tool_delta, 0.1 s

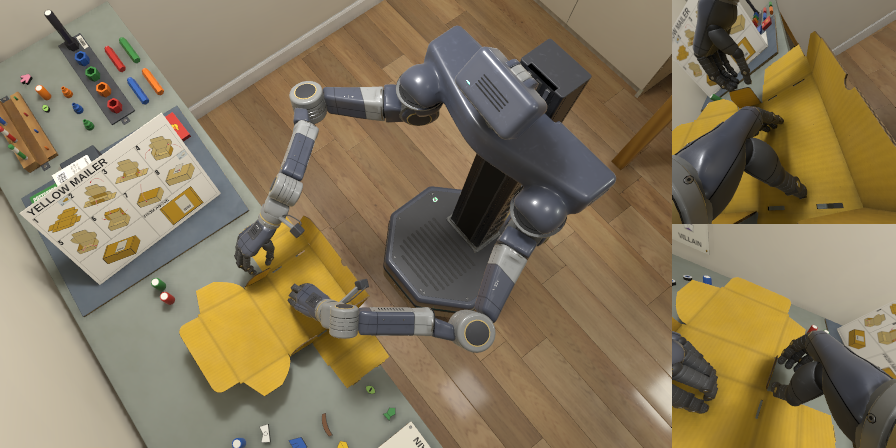R -275 1409 401, 0 93 -36, -84 -19 -51, 30, tips 15 25 124, 21 69 126, 4 69 125, -13 70 121, -28 72 109. L -131 1477 315, -3 100 1, 76 3 -65, 96, tips 15 12 123, 21 -106 124, 4 -107 125, -13 -107 122, -28 -102 104. Base. Camera 2372, -5 94 34, 100 5 0

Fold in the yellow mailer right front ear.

R489505496500502497501t500500500i500500500m500500500r500500500l500500500 L500502509497501500493t502497501i500501500m499503501r500501500l499498499 B500500500
